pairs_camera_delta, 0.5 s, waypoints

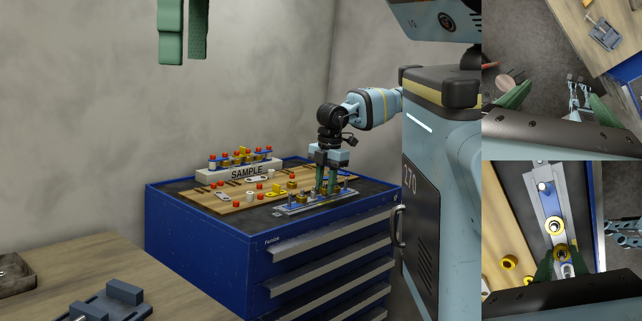R 242 78 1369, -6 96 26, 66 23 -71, 31. L -56 -113 484, -5 96 26, 11 -25 96, 110. Base. Camera 1418, 6 -96 -26

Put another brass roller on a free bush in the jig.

R: position x=+0 y=+6 z=+1 grip=-9 | base forward=+0 left=+0 turn_left=+0.0
